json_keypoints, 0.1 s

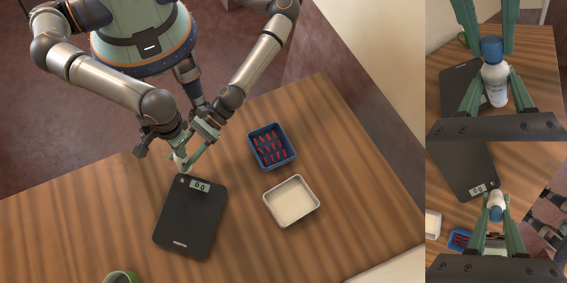R 540 -37 186, 1 0 -100, -94 -35 -1, 25. L 545 -49 120, 37 -87 -34, -92 -39 0, 41. Camera 860 -26 937, -38 10 -92, 39 92 -6
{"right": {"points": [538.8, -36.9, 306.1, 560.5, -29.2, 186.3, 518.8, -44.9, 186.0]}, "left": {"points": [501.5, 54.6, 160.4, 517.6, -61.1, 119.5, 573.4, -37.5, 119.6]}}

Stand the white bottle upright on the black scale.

{"right": {"points": [539.1, -36.1, 305.2, 548.6, -32.4, 185.2, 529.8, -39.3, 185.2]}, "left": {"points": [500.8, 53.6, 160.3, 521.4, -60.6, 119.2, 571.7, -38.3, 119.3]}}
